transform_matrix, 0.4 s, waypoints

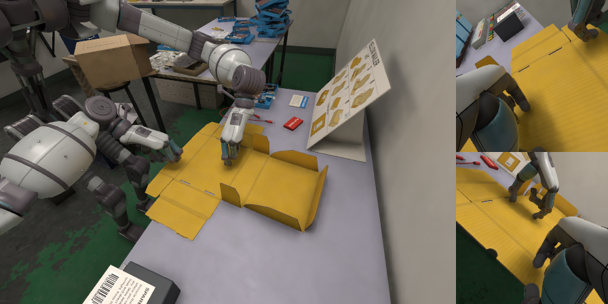R 483 -40 15, 18 1 -98, 97 14 17, 15, tips 24 33 133, 26 84 135, 8 54 93. L 688 67 17, 1 0 -100, -2 100 0, 41, tips 22 -16 147, 21 -101 148, 9 -54 93. Base. Camera 878 -413 533, -29 66 -70, 93 36 -5
right matrix: -0.138 0.975 0.175 0.483 0.990 0.138 0.011 -0.040 -0.013 0.175 -0.984 0.015; gripper: 0.015; thumb: 0.024 0.033 0.133; index: 0.026 0.084 0.135; middle: 0.008 0.054 0.093
left matrix: -1.000 -0.022 0.010 0.688 -0.022 1.000 0.004 0.067 -0.010 0.004 -1.000 0.017; gripper: 0.041; thumb: 0.022 -0.016 0.147; index: 0.021 -0.101 0.148; middle: 0.009 -0.054 0.093
base: 0.000 0.000 0.000

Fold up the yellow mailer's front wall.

right matrix: -0.130 0.976 0.172 0.488 0.991 0.130 0.013 -0.035 -0.010 0.172 -0.985 0.001; index: 0.025 0.083 0.135; middle: 0.008 0.055 0.093
left matrix: -1.000 -0.020 -0.002 0.687 -0.020 1.000 -0.008 0.068 0.002 -0.008 -1.000 -0.001; gripper: 0.042; thumb: 0.022 -0.014 0.148; index: 0.021 -0.100 0.149
